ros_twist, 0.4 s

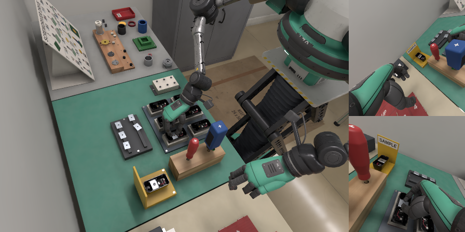R 487 -50 833, 2 28 -96, 99 -11 -1, 0, tips 15 35 124, 16 57 125, 6 44 68, -10 41 63, -21 40 55. L 439 247 998, -1 -3 -100, -97 26 0, 54, tips 15 -12 124, 23 -81 125, 6 -81 126, -10 -40 66, -21 -40 59. Base. Camera 775 337 1584, -35 -49 -80, -89 45 11

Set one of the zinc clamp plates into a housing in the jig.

right_twist: {linear: {x: 0.000, y: -0.001, z: 0.018}, angular: {x: 0.00, y: 0.00, z: 0.00}}
right_gripper: {position: 0.005}
right_thumb: {thumb_x: 0.000, thumb_y: -0.003, thumb_z: 0.002}
right_index: {index_x: -0.001, index_y: 0.003, index_z: 0.001}
right_middle: {middle_x: 0.000, middle_y: 0.000, middle_z: 0.007}
right_ring: {ring_x: 0.000, ring_y: 0.000, ring_z: 0.004}
right_little: {little_x: -0.001, little_y: 0.000, little_z: 0.006}
left_twist: {linear: {x: 0.000, y: 0.000, z: 0.000}, angular: {x: 0.00, y: 0.00, z: 0.00}}
left_gripper: {position: 0.054}
left_thumb: {thumb_x: 0.000, thumb_y: 0.000, thumb_z: 0.000}
left_index: {index_x: 0.000, index_y: 0.000, index_z: 0.000}
left_middle: {middle_x: 0.000, middle_y: 0.000, middle_z: 0.000}
left_ring: {ring_x: 0.000, ring_y: 0.000, ring_z: 0.000}
left_little: {little_x: 0.000, little_y: 0.000, little_z: 0.000}
cmd_vel: {linear: {x: 0.000, y: 0.000}, angular: {z: 0.000}}
